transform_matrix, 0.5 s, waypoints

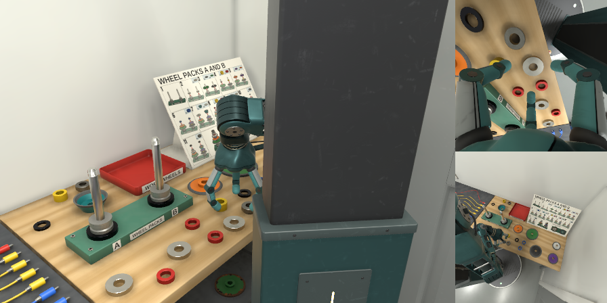R 142 127 68, 1 -1 -100, -99 12 -1, 76, tips 0 -47 152, 40 23 152, -40 23 152. Base. Camera -628 198 541, 91 -6 -41, -7 -100 -1
matrix: -0.119 -0.993 0.007 0.142 -0.993 0.119 -0.006 0.127 0.005 -0.007 -1.000 0.068; gripper: 0.076; thumb: 0.000 -0.047 0.152; index: 0.040 0.023 0.152; middle: -0.040 0.023 0.152
base: 0.000 0.000 0.000

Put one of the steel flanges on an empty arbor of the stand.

matrix: -0.113 -0.994 -0.002 0.134 -0.994 0.113 0.001 0.129 -0.001 0.002 -1.000 0.052; gripper: 0.077
base: 0.001 0.000 0.000
